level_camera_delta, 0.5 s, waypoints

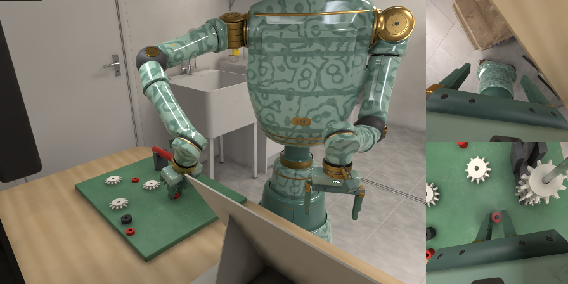R -131 505 790, -28 90 32, 74 0 67, 21. L 297 508 681, 0 100 0, -97 0 23, 110. Camera 538, -1 40 92, 100 4 0

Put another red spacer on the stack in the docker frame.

R517350549500500501495 L500500500
